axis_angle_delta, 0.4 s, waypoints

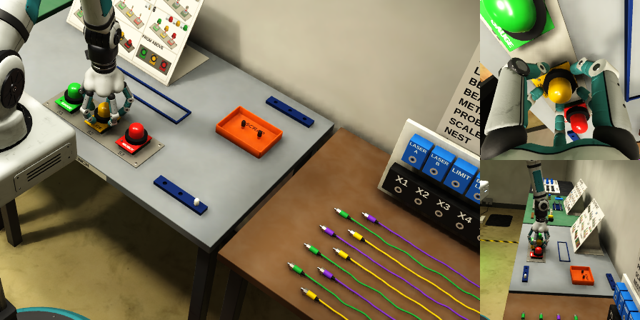R 483 177 43, 0 0 -100, 26 -97 0, 64, tips 0 -41 147, 38 -12 147, 24 32 147, -24 32 147, -38 -12 147. Base. Camera -356 -773 1214, 59 36 -72, 63 -77 13

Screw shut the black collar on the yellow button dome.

position: 0.0 0.0 0.1; rotation: 0.00 0.00 1.00 49.0; gripper: 6.5; thumb: 0.0 0.1 0.0; index: 0.0 0.0 0.0; middle: 0.0 0.0 0.0; ring: 0.0 0.0 0.0; little: 0.0 0.0 0.0
base: 0.0 0.0 0.0
